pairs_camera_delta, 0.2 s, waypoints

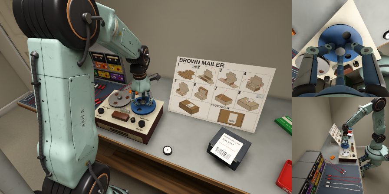R -14 24 755, 8 76 65, -8 65 -75, 31, tips 0 -24 147, 20 12 147, -20 12 147. Base. Camera 1454, -8 -75 -65

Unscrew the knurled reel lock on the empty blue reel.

rotation rx=-0.1 ry=-0.8 rz=-0.7 grip=-20 thumb thumb_x=+0 thumb_y=+5 thumb_z=+0 index index_x=-5 index_y=-3 index_z=+0 middle middle_x=+5 middle_y=-3 middle_z=+0 | base forward=+0 left=+0 turn_left=+0.0
